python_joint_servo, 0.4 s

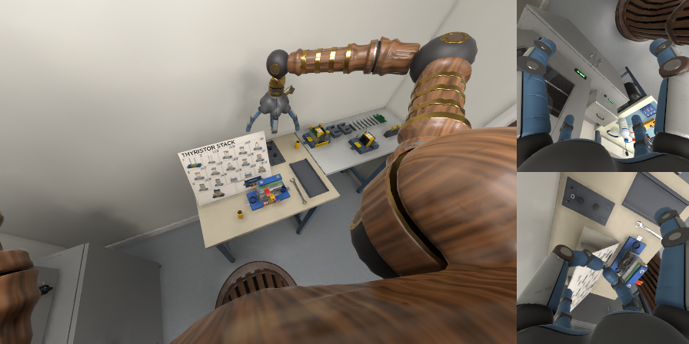R joints 58 100 -100 106 97 -78 -113, 665 -330 304, 1 -1 -100, -94 35 -1, 6, tips 0 -13 163, 116 0 177, 0 13 163, -116 0 177. L joints 7 110 60 143 -126 -90 -66, 128 526 514, 0 0 -100, 0 -100 0, 195, tips 0 110 179, 110 0 179, 0 -110 179, -110 0 179. Torso joints 481. Base. Head -22 55. Camera 103 -28 854, 53 -22 -82, -38 -93 0
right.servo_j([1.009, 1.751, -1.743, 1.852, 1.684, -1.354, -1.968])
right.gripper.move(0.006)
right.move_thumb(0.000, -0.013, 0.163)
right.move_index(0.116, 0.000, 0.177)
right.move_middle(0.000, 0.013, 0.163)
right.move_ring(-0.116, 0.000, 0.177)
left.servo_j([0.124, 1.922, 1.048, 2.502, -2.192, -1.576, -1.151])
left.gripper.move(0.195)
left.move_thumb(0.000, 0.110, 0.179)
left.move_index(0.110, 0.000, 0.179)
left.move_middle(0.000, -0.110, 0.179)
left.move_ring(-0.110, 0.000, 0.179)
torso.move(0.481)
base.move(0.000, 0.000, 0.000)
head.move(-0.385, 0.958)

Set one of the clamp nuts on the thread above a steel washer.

right.servo_j([1.030, 1.775, -1.711, 2.106, 1.678, -1.351, -2.015])
right.gripper.move(0.000)
right.move_thumb(0.000, -0.009, 0.160)
right.move_middle(-0.001, 0.008, 0.159)
left.servo_j([0.123, 1.922, 1.048, 2.502, -2.192, -1.577, -1.150])
head.move(-0.383, 0.959)
